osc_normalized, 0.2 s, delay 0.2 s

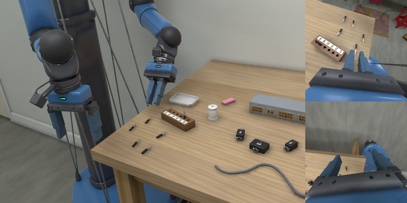R 405 -333 110, 4 -1 -100, -88 -47 -3, 94. L 340 -30 52, 23 -67 -71, -95 -31 -1, 17. Camera 1086 -644 539, -69 57 -45, 67 73 -12

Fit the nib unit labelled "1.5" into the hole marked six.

[0.000, 0.000, 0.000, 0.000, 0.000, 0.000, -1.00, 0.004, -0.009, -0.011, 0.000, 0.000, 0.000, 0.64]
